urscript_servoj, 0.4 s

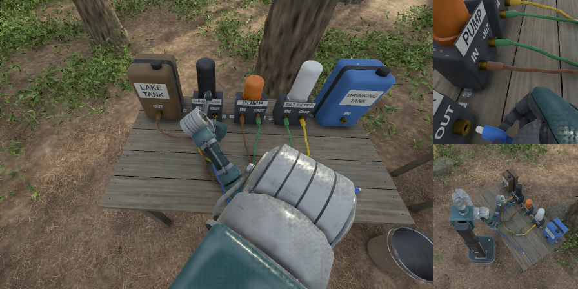R joints 1 10 19 112 -28 -104 141, 400 -449 868, 56 -40 -73, -80 -47 -36, 6, tips 17 30 124, 16 58 126, 7 45 63, -10 43 56, -22 42 51. Torso joints 751. Base. Head -53 56. Camera 95 -60 1461, 34 -45 -83, -80 -60 0
servoj([0.0205, 0.1685, 0.3288, 1.9542, -0.4882, -1.8129, 2.4577])
rq_move(238)
set_thumb([0.017, 0.030, 0.124])
set_index([0.016, 0.058, 0.126])
set_middle([0.007, 0.045, 0.063])
set_ring([-0.010, 0.043, 0.056])
set_little([-0.022, 0.042, 0.051])
set_torso([0.751])
set_base([0.000, 0.000, 0.0000])
set_head([-0.9244, 0.9757])

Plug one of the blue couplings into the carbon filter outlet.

servoj([0.0458, 0.1970, 0.3491, 1.9159, -0.4577, -1.7873, 2.4251])
rq_move(255)
set_thumb([0.019, 0.045, 0.120])
set_index([0.018, 0.044, 0.121])
set_ring([-0.010, 0.043, 0.055])
set_little([-0.021, 0.041, 0.051])
set_base([0.000, 0.000, 0.0001])
